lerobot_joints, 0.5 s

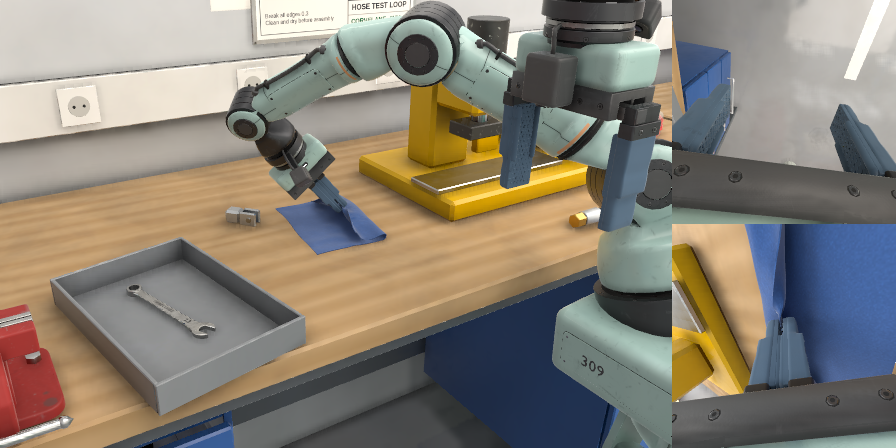R joints 33 39 -28 67 -19 88 49, 178 -590 39, -64 8 -76, 76 -9 -64, 2. L joints -43 18 5 87 -18 87 50, 295 -36 273, 0 0 -100, 0 100 0, 94. Torso joints 334. Camera 712 291 470, -47 -78 -42, -86 52 0
{"right_j1.pos": 32.7, "right_j2.pos": 38.5, "right_j3.pos": -28.4, "right_j4.pos": 67.2, "right_j5.pos": -19.3, "right_j6.pos": 87.5, "right_j7.pos": 48.6, "right_grip.pos": 2, "left_j1.pos": -43.3, "left_j2.pos": 18.2, "left_j3.pos": 4.8, "left_j4.pos": 87.2, "left_j5.pos": -18.4, "left_j6.pos": 87.0, "left_j7.pos": 50.2, "left_grip.pos": 100, "t1.pos": 334.3}

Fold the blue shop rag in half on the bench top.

{"right_j1.pos": 33.3, "right_j2.pos": 38.3, "right_j3.pos": -26.3, "right_j4.pos": 63.8, "right_j5.pos": -15.2, "right_j6.pos": 85.3, "right_j7.pos": 48.5, "right_grip.pos": 2, "left_j1.pos": -43.3, "left_j2.pos": 18.2, "left_j3.pos": 4.8, "left_j4.pos": 87.2, "left_j5.pos": -18.4, "left_j6.pos": 87.0, "left_j7.pos": 50.2, "left_grip.pos": 100, "t1.pos": 334.3}
